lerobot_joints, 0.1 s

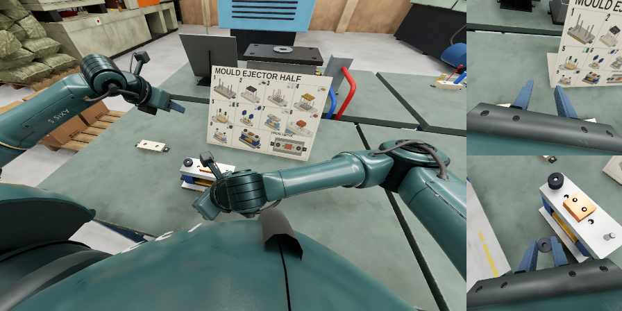R joints 75 8 -98 122 -138 65 56, 289 143 931, 24 56 -79, 91 -41 -1, 26. L joints 45 70 -33 120 -115 67 27, 511 305 1059, 68 -19 -71, -27 -96 0, 42. Torso joints 412. Base. Head 13 48. Camera 106 17 1337, 65 15 -75, 22 -98 0
{"right_j1.pos": 75.3, "right_j2.pos": 8.3, "right_j3.pos": -98.1, "right_j4.pos": 122.2, "right_j5.pos": -137.9, "right_j6.pos": 65.4, "right_j7.pos": 56.5, "right_grip.pos": 24, "left_j1.pos": 44.6, "left_j2.pos": 70.5, "left_j3.pos": -33.4, "left_j4.pos": 119.7, "left_j5.pos": -115.1, "left_j6.pos": 67.3, "left_j7.pos": 26.5, "left_grip.pos": 39, "t1.pos": 411.8, "forward.pos": 0.0, "left.pos": 0.0, "turn_left.pos": 0.0, "pan.pos": 12.7, "tilt.pos": 48.5}

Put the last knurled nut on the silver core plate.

{"right_j1.pos": 82.5, "right_j2.pos": 13.2, "right_j3.pos": -93.1, "right_j4.pos": 122.1, "right_j5.pos": -122.0, "right_j6.pos": 59.3, "right_j7.pos": 41.6, "right_grip.pos": 0, "left_j1.pos": 44.6, "left_j2.pos": 70.5, "left_j3.pos": -33.4, "left_j4.pos": 119.7, "left_j5.pos": -115.2, "left_j6.pos": 67.3, "left_j7.pos": 26.6, "left_grip.pos": 39, "t1.pos": 411.8, "forward.pos": 0.0, "left.pos": 0.1, "turn_left.pos": 0.0, "pan.pos": 12.6, "tilt.pos": 48.5}
